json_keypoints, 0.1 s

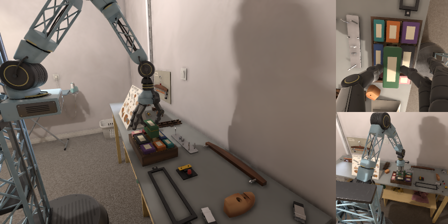R 577 -261 153, 0 -5 -100, -100 7 0, 43, tips 0 -35 176, 30 98 175, 0 31 178, -30 98 175. Camera 251 -1014 463, 48 83 -30, 86 -51 -2
{"arm": {"points": [577.8, -254.1, 272.3, 608.5, -262.7, 152.5, 545.9, -258.5, 152.6], "thumb": [0.0, -35.1, 175.8], "index": [30.3, 97.8, 174.6], "middle": [0.0, 31.0, 178.1], "ring": [-30.3, 97.8, 174.8]}}

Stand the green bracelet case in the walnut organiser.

{"arm": {"points": [576.7, -257.0, 271.1, 599.8, -265.1, 151.2, 552.2, -261.5, 151.3], "thumb": [0.0, -30.6, 174.8], "index": [30.3, 97.5, 174.7], "middle": [0.0, 23.2, 176.1], "ring": [-30.3, 97.9, 174.8]}}
